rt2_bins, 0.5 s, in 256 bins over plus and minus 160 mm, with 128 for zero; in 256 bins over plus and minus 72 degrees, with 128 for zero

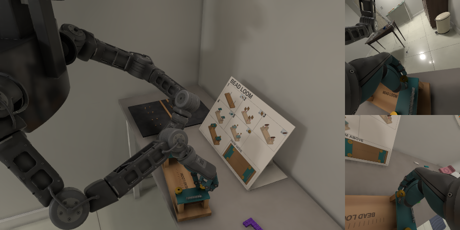R 600 -78 94, 0 1 -100, 99 -12 0, 17, tips 12 30 124, 24 61 125, 6 62 125, -10 43 55. L 443 76 95, 0 1 -100, 57 82 0, 19, tips 15 -28 124, 24 -62 125, 6 -63 125, -10 -42 56. Base. Camera 586 -791 866, -11 82 -56, 99 14 0

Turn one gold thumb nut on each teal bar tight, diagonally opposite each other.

0 127 128 128 128 128 135 251 128 119 133 129 132 130 129 133 130 128 128 128 128 128 128 128 128 128 246 129 123 127 128 130 127 128 131 127 128 127 127 128 128 128
